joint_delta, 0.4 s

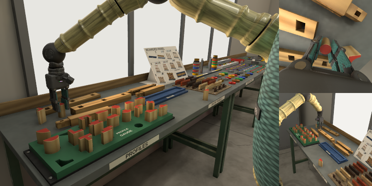R joints 120 0 19 67 -20 -56 39, 932 -80 46, 0 -1 -100, 31 95 -1, 29. Torso joints 550. Base. Camera 300 518 354, 37 -88 -29, -92 -39 1

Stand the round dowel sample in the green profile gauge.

R519501502502505483498493 B500500500
